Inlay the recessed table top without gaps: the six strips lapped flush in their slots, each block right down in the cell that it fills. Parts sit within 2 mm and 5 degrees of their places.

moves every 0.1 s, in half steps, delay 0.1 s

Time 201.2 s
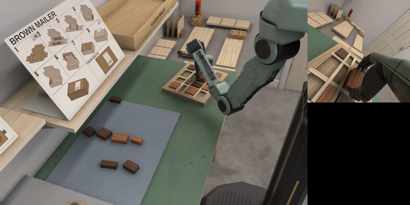C539 R567743610507600495557500582066t520514649i530599650m509600649r486551568e584718514

R500508497
R499502498
R497500500
R498502504
R501502504
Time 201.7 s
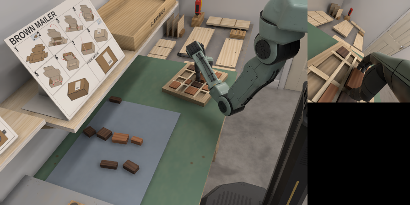C539 R567745610507600495558500582066t519514649i530599650m509600650r486551568e584718513

R504500502
R504500499
R503502498
R500502497
R499504498
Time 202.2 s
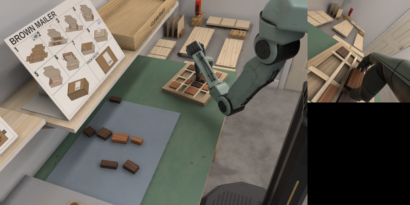C539 R567746610507600495558500582066t519514649i531599650m509600649r486551568e585718513

R500506500
R500504500
hold
hold
R500496500
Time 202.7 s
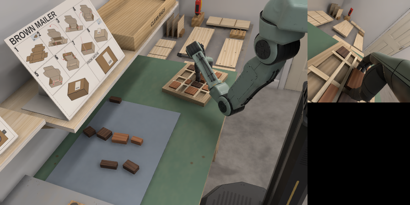C539 R567746610507600495558500582066t519514649i531599650m509599649r486551568e584718513

R500488500
R500482500
R500482500
R500488500
hold
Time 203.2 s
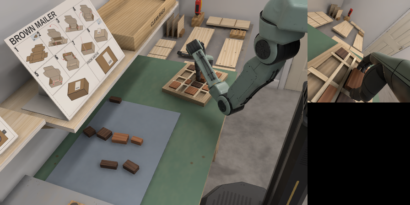C539 R567743610507600495558500582066t519514649i531599650m509600650r486551568e584718514

hold
hold
R499504498505500506500
R499508498508498511500
R500510497506498508500
